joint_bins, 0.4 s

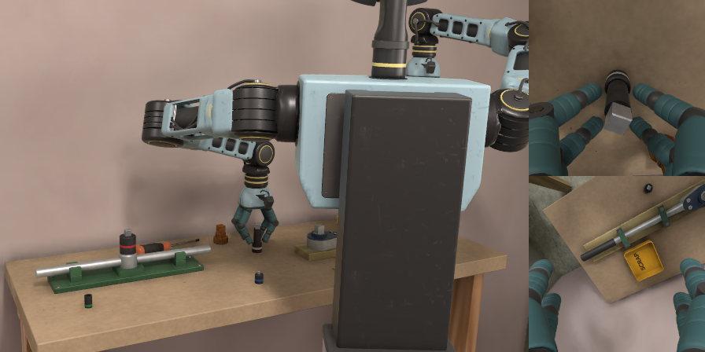R joints 124 30 -111 72 -62 97 128, 539 -184 366, 0 0 -100, 0 100 0, 112, tips 19 -66 131, 19 66 131, -19 66 131, -19 -66 131. L joints 74 51 -97 98 77 -73 -17, 469 230 36, 0 0 -100, -40 92 0, 27, tips 18 22 131, 19 -21 131, -19 -21 130, -19 21 130. Torso joints 779. Base. Camera -1136 240 568, 97 -2 -23, -1 -100 3

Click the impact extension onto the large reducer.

128 128 128 128 128 128 128 255 128 128 128 128 128 128 128 128 128 128 128 128 128 128 128 127 128 128 125 43 128 124 128 128 133 128 128 132 128 128 124 128 128 128 128 128
